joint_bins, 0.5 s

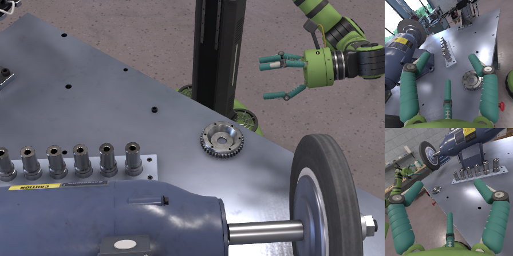R joints 5 25 19 142 -92 70 -28, 409 -129 239, 54 84 -7, 84 -53 12, 102. L joints -6 55 49 95 125 -91 123, 401 414 243, 56 -80 -20, -83 -55 -8, 83. Torso joints 738. Camera 1310 812 1237, -54 -34 -77, -56 82 3

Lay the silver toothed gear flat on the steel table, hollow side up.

128 128 128 128 128 128 128 255 135 155 68 136 97 140 121 186 128
